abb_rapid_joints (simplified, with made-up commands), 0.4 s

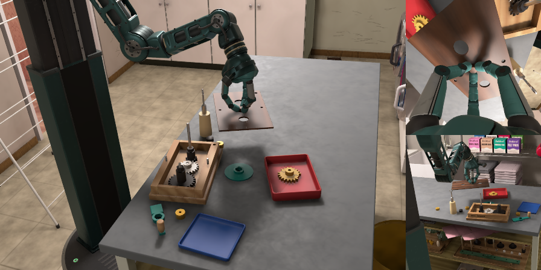R joints -28 21 91 -25 -80 -142, 512 179 164, 0 1 -100, -98 22 0, 10, tips 0 -13 152, 11 6 152, -13 7 152. Torso joints 821. Base. Camera 1213 -666 747, -61 59 -52, 73 68 -7
MoveAbsJ [-28.1,20.8,91.2,-25.1,-80.3,-141.8], v10, fine, tool0;
g_MoveTo 10.2;
Set_thumb [0.0,-12.9,152.0];
Set_index [10.7,6.2,151.5];
Set_middle [-13.0,7.5,152.4];
Set_torso [821.0];
Set_base [0.0,0.0,0.0];

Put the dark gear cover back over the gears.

MoveAbsJ [-17.4,14.1,106.6,-23.2,-87.6,-148.0], v300, fine, tool0;
g_MoveTo 17.5;
Set_thumb [0.0,10.9,137.2];
Set_index [-17.1,-9.7,128.9];
Set_middle [17.9,-11.5,127.6];
Set_base [0.2,0.0,0.0];
